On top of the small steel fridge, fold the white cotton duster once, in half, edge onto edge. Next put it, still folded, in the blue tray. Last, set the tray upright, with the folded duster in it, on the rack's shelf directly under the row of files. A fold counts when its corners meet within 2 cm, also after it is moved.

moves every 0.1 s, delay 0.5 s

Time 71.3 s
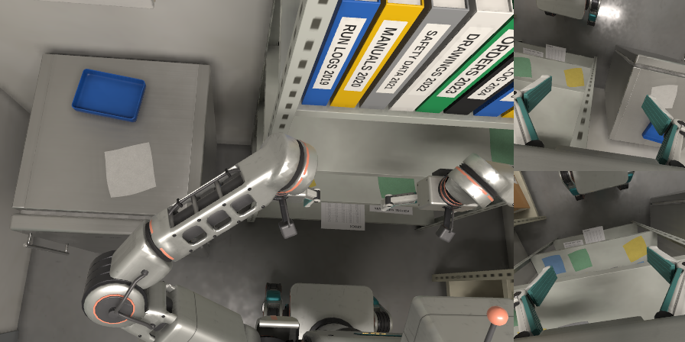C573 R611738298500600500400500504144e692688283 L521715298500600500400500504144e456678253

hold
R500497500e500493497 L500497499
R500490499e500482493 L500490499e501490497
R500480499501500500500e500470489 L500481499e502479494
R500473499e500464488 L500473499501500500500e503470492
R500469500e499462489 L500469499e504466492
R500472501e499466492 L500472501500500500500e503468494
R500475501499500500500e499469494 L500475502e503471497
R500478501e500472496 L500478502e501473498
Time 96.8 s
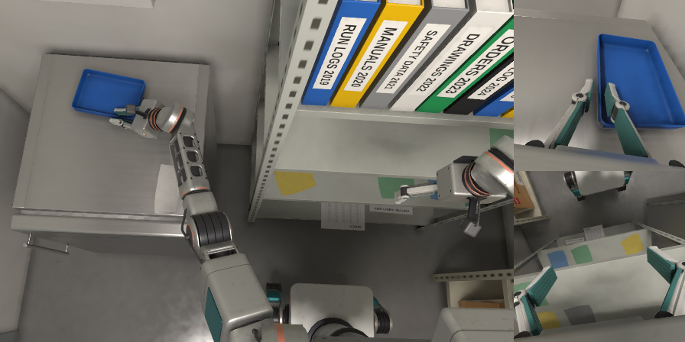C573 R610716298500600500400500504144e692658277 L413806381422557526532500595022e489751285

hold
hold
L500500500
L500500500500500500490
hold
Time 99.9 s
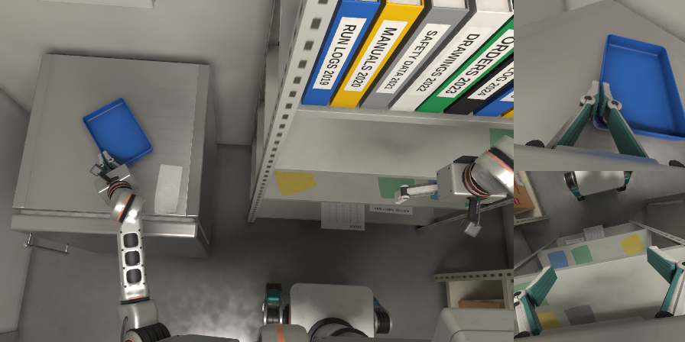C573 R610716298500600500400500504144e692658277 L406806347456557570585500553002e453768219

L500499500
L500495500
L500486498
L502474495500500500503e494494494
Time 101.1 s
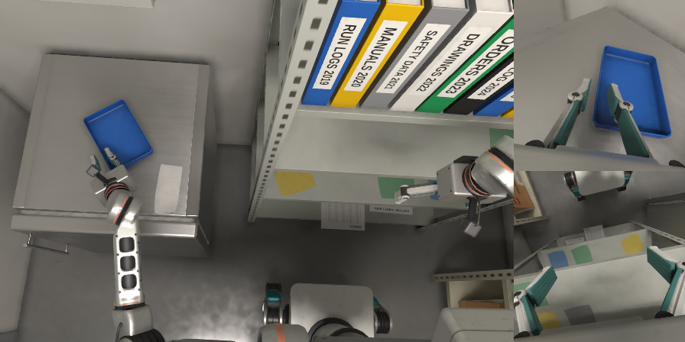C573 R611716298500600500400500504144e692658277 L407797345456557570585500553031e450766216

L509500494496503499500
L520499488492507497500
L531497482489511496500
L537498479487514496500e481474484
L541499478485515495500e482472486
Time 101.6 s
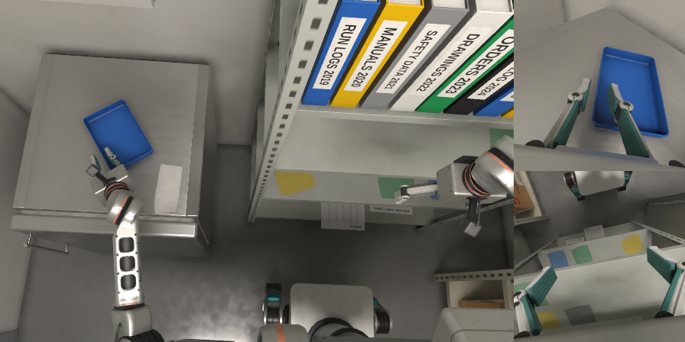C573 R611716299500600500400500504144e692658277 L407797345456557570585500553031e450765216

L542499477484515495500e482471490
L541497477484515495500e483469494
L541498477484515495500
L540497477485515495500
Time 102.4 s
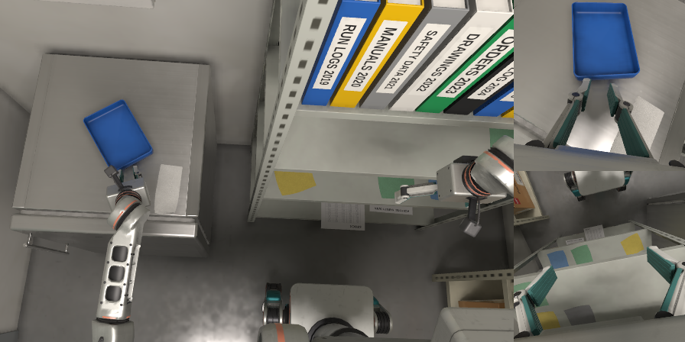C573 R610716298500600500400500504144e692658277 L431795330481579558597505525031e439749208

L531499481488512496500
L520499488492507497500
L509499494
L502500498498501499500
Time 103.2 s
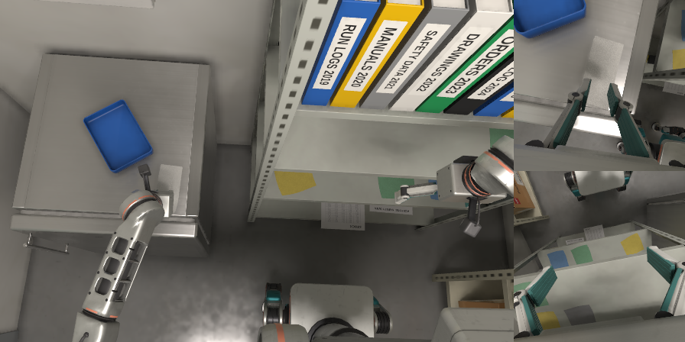C573 R611716298500600500400500504144e692658277 L453794316501594535600500496031e432732211

hold
L500505507e500500507
L500512515501501500500e499497515
L500518523501502500500e500499522
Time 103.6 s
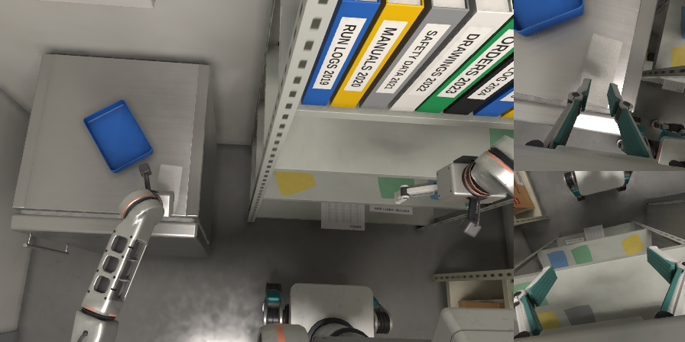C573 R611716299500600500400500504144e692658277 L453794316502594534600500495031e432731212

L499521525500503500500e504511523
L499519523e508522520
L500519517e509524514
L501516510501501500500
L501515504
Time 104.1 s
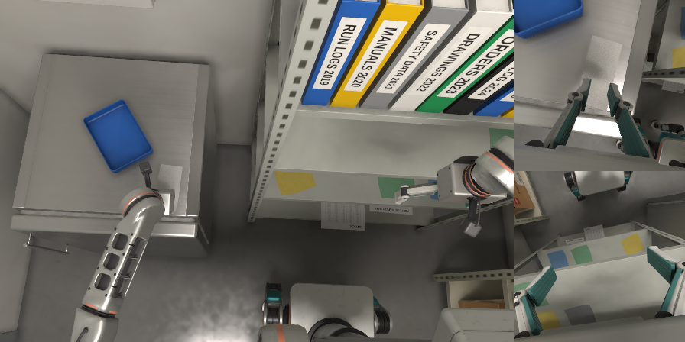C573 R611716298500600500400500504144e692658277 L453796319502594534600500495031e432731215

L500512501
L501510500
L506506500
L512503500500499501500
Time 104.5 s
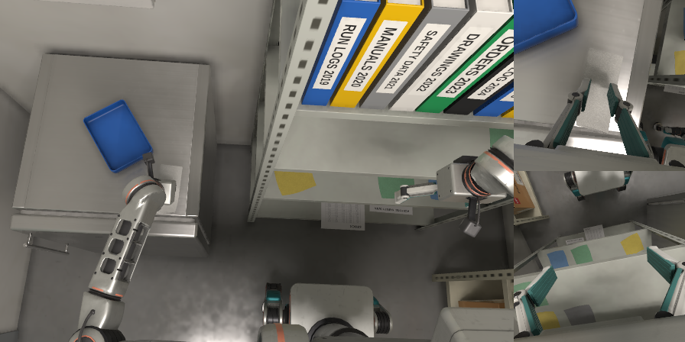C573 R610716299500600500400500504144e692658277 L453803327503594534600500492031e434736222

L520503499500499500500
L525503499
L527503499500499499500
L528503499
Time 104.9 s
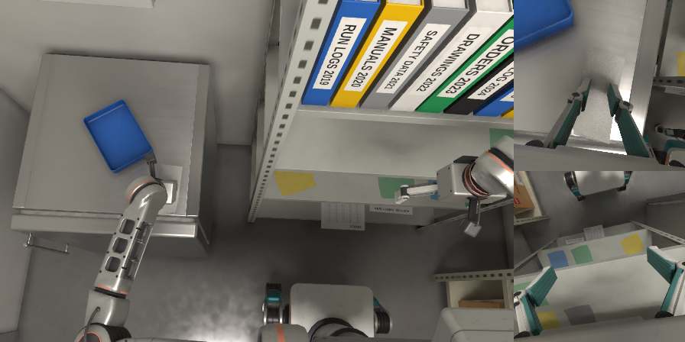C573 R611716298500600500400500504144e692658277 L453808328503594534600500491031e436740223

L528503499499498499500
L528503499e507514507
L525503499
L521502499500499499500
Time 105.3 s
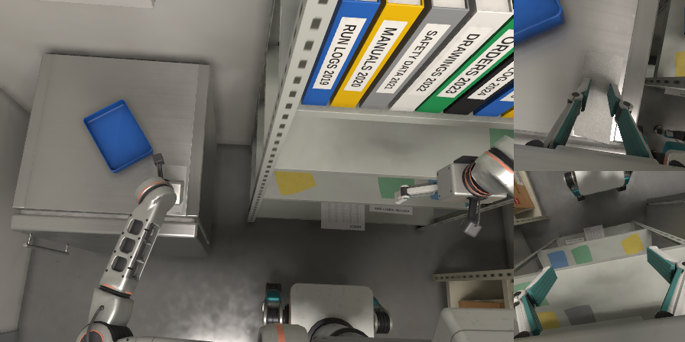C573 R611716298500600500400500504144e692658277 L460808327502594535600501493031e437742224

L513501500
L507499500
L502495500
L502490499500500500500
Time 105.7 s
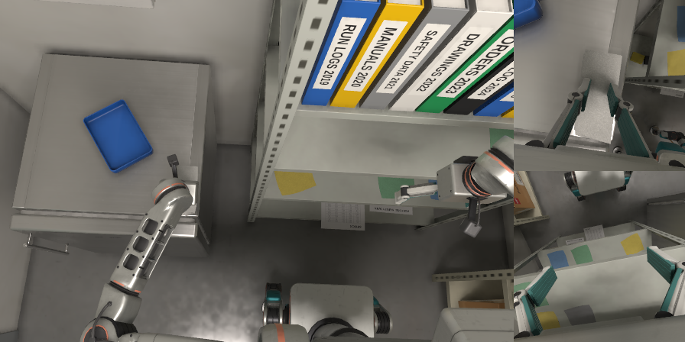C573 R611716298500600500400500504144e692658277 L469808327501594535600501494031e439745226

L504486498501501504500
L508486495501501509500
L511487493502501515500
L512488492503501518500
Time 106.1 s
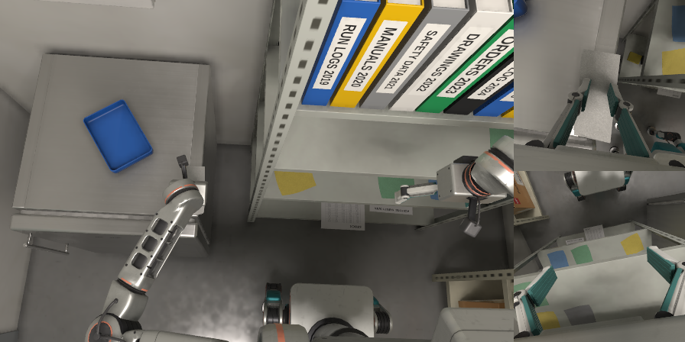C573 R611716298500600500400500504144e692658277 L474807327501594535600500495031e439746227

L512491492504501519500
L512495493504501519504
L512499493504501519500
L511500494503501519507e520529512
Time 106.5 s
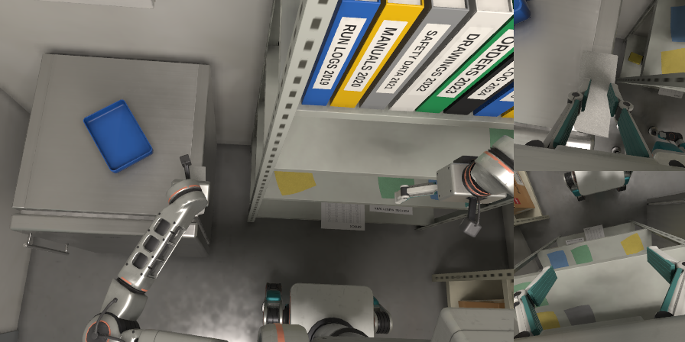C573 R610716298500600500400500504144e692658277 L475803326495593536600507494031e439745228

L511500493503501520500
L511500493503501520500
L511500493504501520500
L511500494504501519504
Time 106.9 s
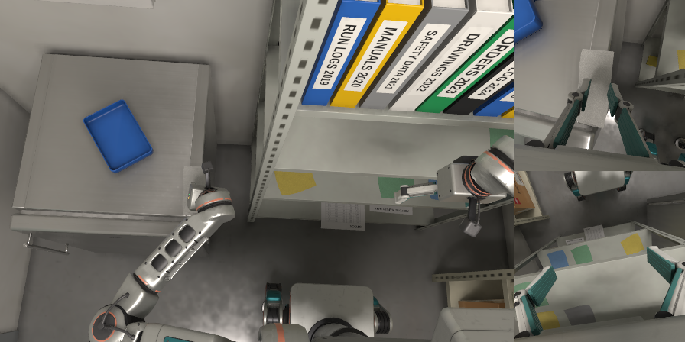C573 R610716298500600500400500504144e692658277 L480800323474588541595530494031e443750232

L511500494504501517500
L509500495503501515500
L506500496
hold
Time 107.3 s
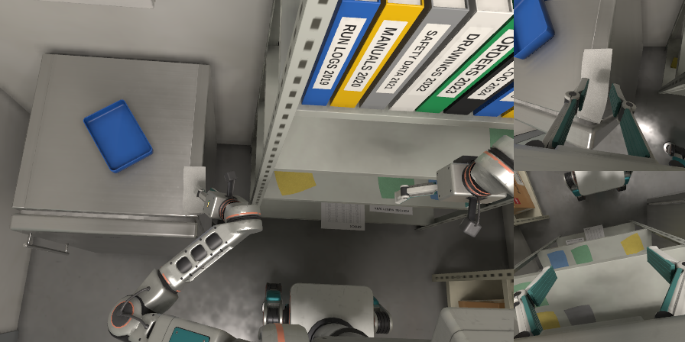C573 R610716298500600500400500504144e692658277 L484800320455577545585553495038e451761236

L500500500500500501500
L500501500
hold
L499503501
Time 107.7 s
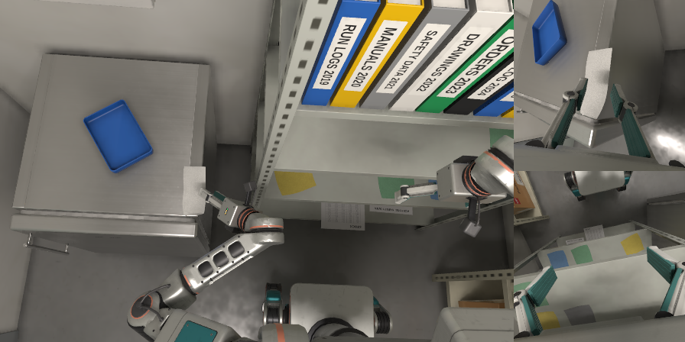C573 R611716298500600500400500504144e692658277 L487800318441564550572569497042e458769237

L493514509
L486526516
L478529515499500501500
L475523508499501500497
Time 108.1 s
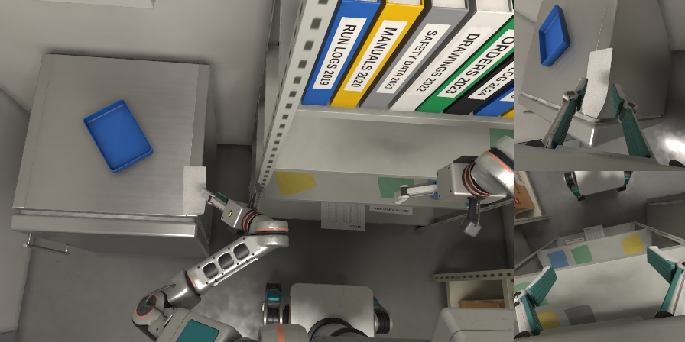C573 R610716298500600500400500504144e692658277 L488800318440562550571571497042e458769237

L482508502500501500497
L492497499500501499494
L499490500
L500489500500500500494
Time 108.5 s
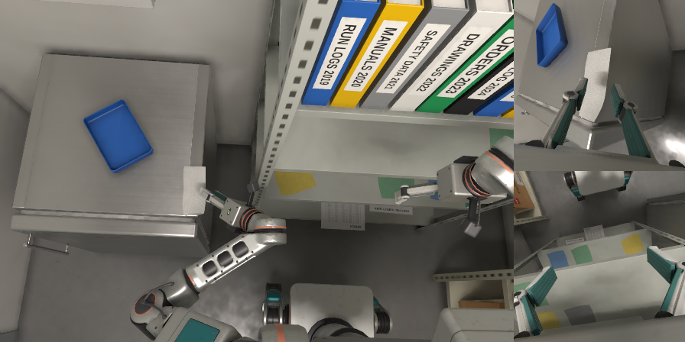C573 R611716298500600500400500504144e692658277 L485806321440562550571571497042e456766239

L499490500
L498491500500500500490
L498493501
L499496501500500500480
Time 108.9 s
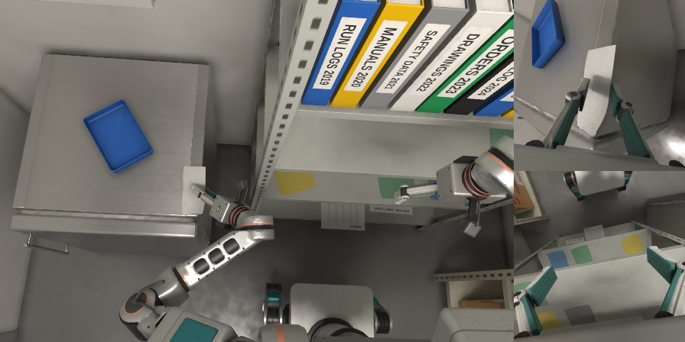C573 R610716298500600500400500504144e692658277 L479809322440562550570571496036e452761238

L502501501
L504505501
hold
hold
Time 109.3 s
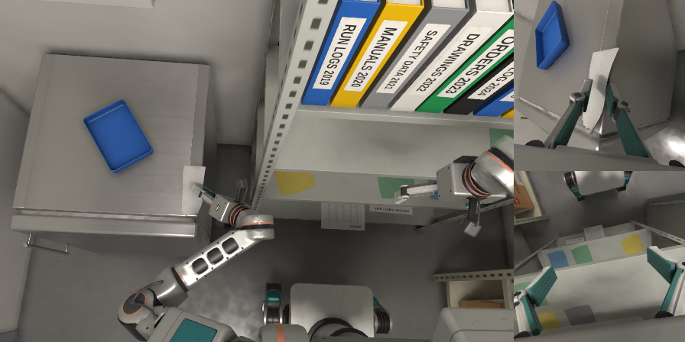C573 R610716298500600500400500504144e692658277 L479805322440562550570571496020e451761238

hold
L500498500
L497492500500500498500
L493485500500500497500
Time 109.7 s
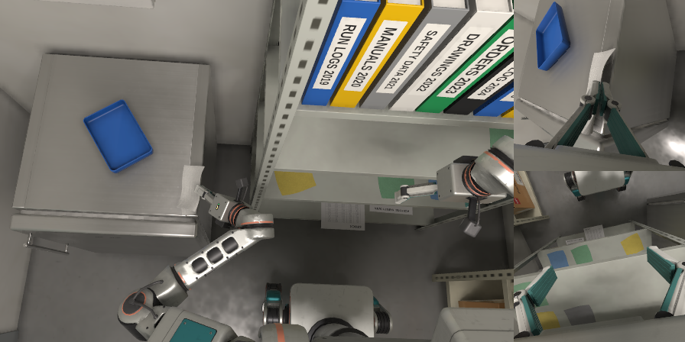C573 R610716298500600500400500504144e692658277 L479806323440562550570571496002e452762238

L488478500500500495500
L485473500500500494500
L480468501500499493500
R501499500 L476466502499499494500
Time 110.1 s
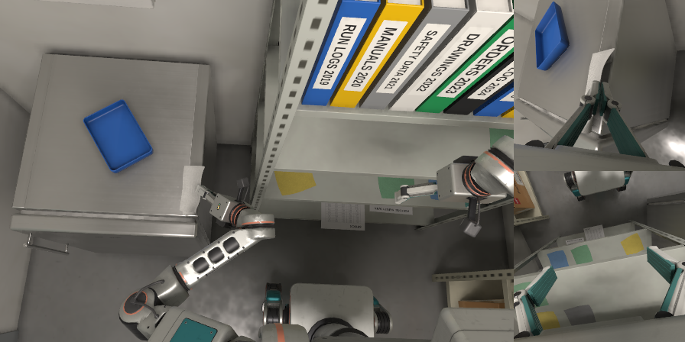C573 R611716299500600500400500504144e692658277 L479805323440563550571571496002e452761238

R507493497 L471467507499497494500
R515485495 L467471514500495495500
R524476492 L463480523501491496500
R529471490 L460488531501488498500
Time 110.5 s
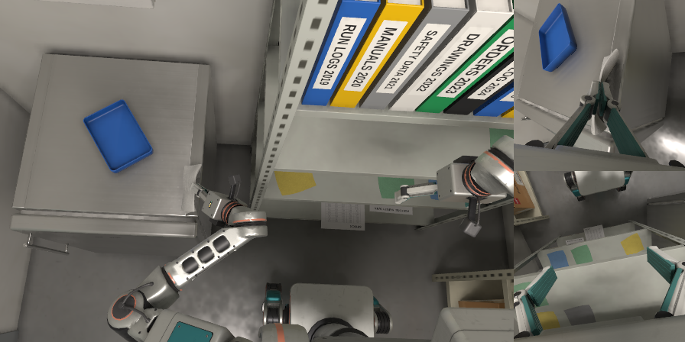C573 R610716298500600500400500504144e692658277 L474796323445567550575566496002e445753237

R532468489 L458495537500486499500
R533467489 L458497540500485499500
R533467488 L458498541501484500500
R533467488 L458498541502484500500
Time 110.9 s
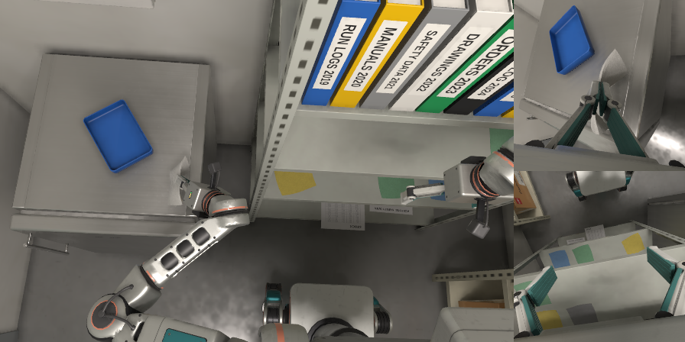C573 R614713297500600500400500504144e694657276 L464786327447570547579561499002e440744236

R533467488 L458499541501484500500
R533467489 L458499542501484500500
R532467489 L459499541501484500500
R532468489 L460498540502485501500
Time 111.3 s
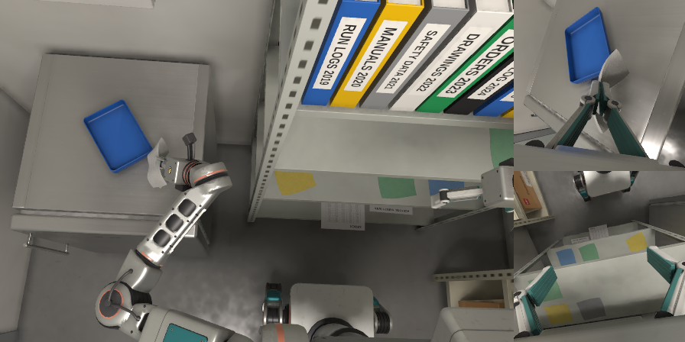C573 R627700292499600501400499504144e705652265 L448784342440572535579559515002e445746246

R528472490 L465498535502487501500
R523477491 L471499529501490501500
R514486495 L482499518501494501500
R506493498
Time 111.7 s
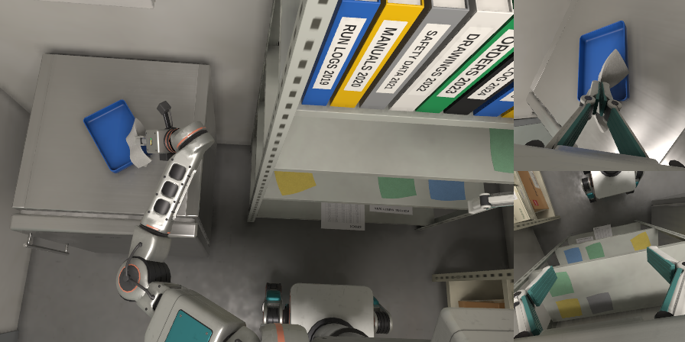C573 R637689288499600500400499504144e711649258 L435784356435573524576558529002e453747258

hold
hold
hold
hold
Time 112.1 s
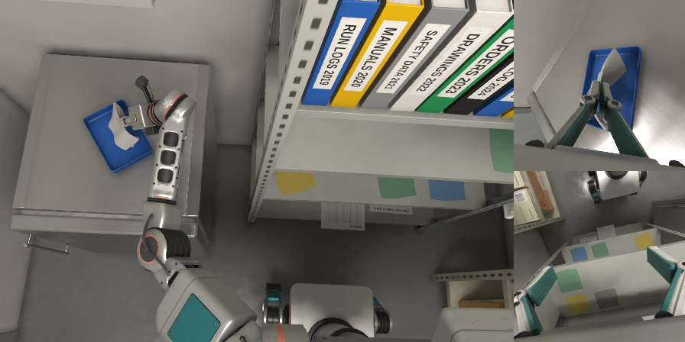C573 R647679284499600500400499504144e716645247 L422783369433573513570557542002e466741276

hold
hold
hold
hold
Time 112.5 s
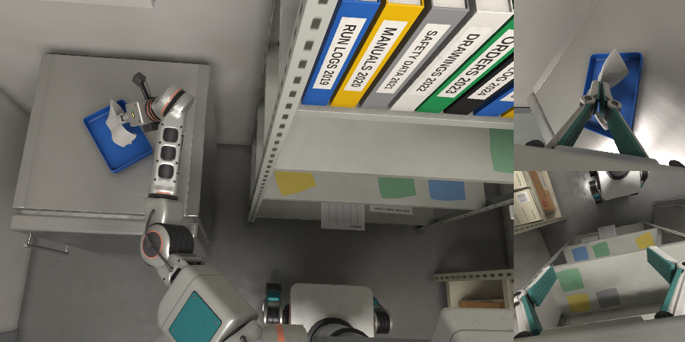C573 R647679284500600500400500504144e716645247 L422783369432572514570558543002e466741276

hold
L484506490
L467513479
L454517470500500499500
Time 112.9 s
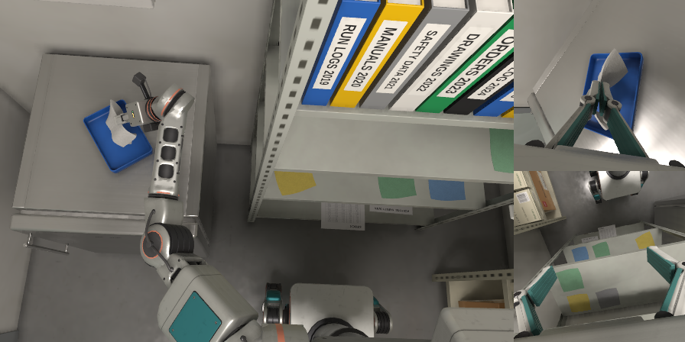C573 R647679284500600500400500504144e716645247 L422783369432572513570558543002e466741276

R499500499 L456518471
L471522480
L489527492
L508524505
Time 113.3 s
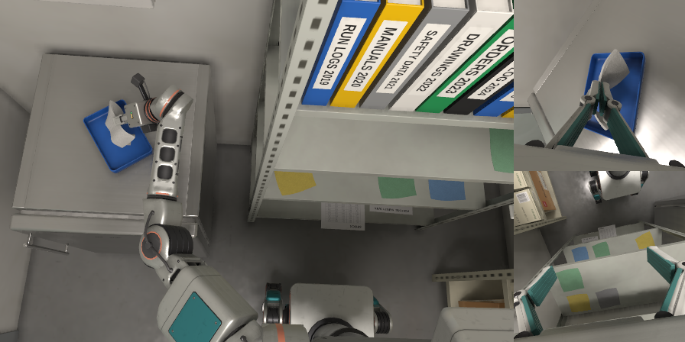C573 R648679285500600500400500504144e716644247 L419784367432572513569558543002e465741275

L520517513
L527513518
L527513518
L525516516
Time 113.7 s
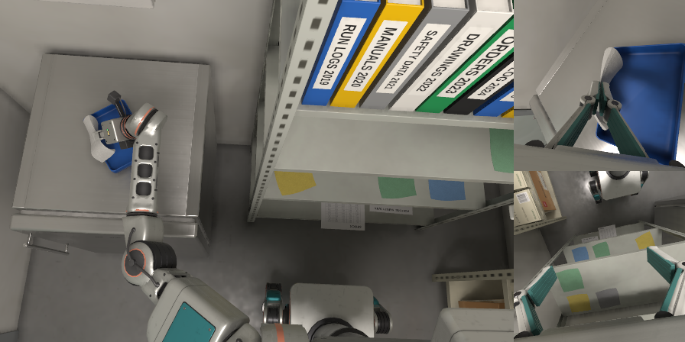C573 R647679284500600500400500504144e716645247 L405793359433573513570557543002e456743266

L521517514
L515514510
L510511506501500500518
L504504502
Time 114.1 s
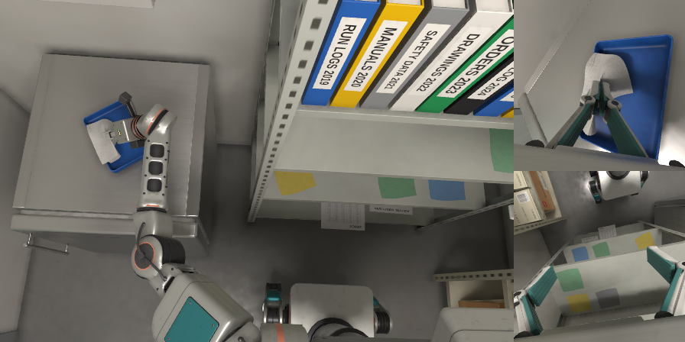C573 R647679284500600500400500504144e716645247 L413799364432573513570557543002e463745271

L501499499500500500528
L500495498
L501495499
L504495502
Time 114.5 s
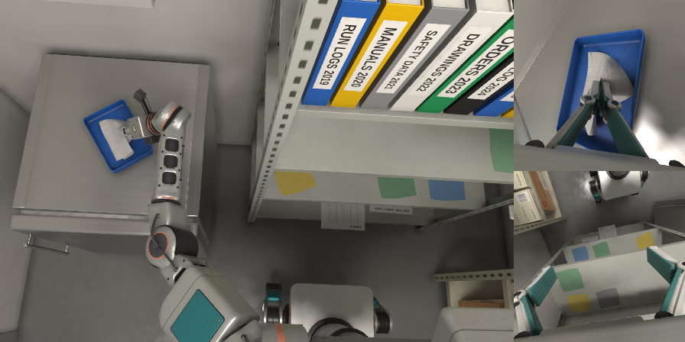C573 R647679284500600500400500504144e716645247 L419804368432572513570557543002e469747275

L506492504
L508485506
L509478506501500499500
L510476507503501498500
